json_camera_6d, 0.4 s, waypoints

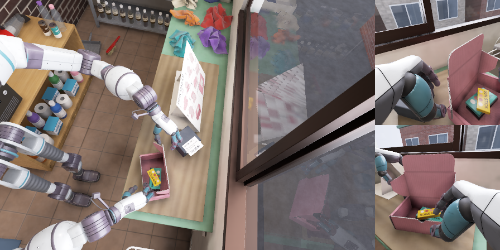R -217 289 980, -1 -18 98, 99 -10 -1, 28, tips 21 34 153, 30 81 155, 6 83 155. L -105 92 1040, -9 77 63, -95 -26 18, 51, tips 21 -23 153, 30 -93 154, 6 -94 154. Base. Camera 1949, 11 -43 -90
{"right": {"position": [-0.217, 0.289, 0.980], "rotation": [-0.101, -0.978, -0.184, 0.995, -0.100, -0.014], "gripper": 0.028, "thumb": [0.021, 0.034, 0.153], "index": [0.030, 0.081, 0.155], "middle": [0.006, 0.083, 0.155]}, "left": {"position": [-0.105, 0.092, 1.040], "rotation": [-0.301, 0.578, -0.759, -0.949, -0.260, 0.178], "gripper": 0.051, "thumb": [0.021, -0.023, 0.153], "index": [0.030, -0.093, 0.154], "middle": [0.006, -0.094, 0.154]}, "base": [0.000, 0.000, 0.000]}

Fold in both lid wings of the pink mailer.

{"right": {"position": [-0.219, 0.289, 0.981], "rotation": [-0.100, -0.978, -0.184, 0.995, -0.099, -0.013], "gripper": 0.028, "thumb": [0.021, 0.034, 0.153], "index": [0.030, 0.082, 0.155], "middle": [0.006, 0.083, 0.155]}, "left": {"position": [-0.108, 0.091, 1.039], "rotation": [-0.301, 0.578, -0.759, -0.949, -0.260, 0.178], "gripper": 0.051, "thumb": [0.021, -0.022, 0.153], "index": [0.030, -0.093, 0.154], "middle": [0.006, -0.094, 0.154]}, "base": [0.000, 0.000, 0.000]}
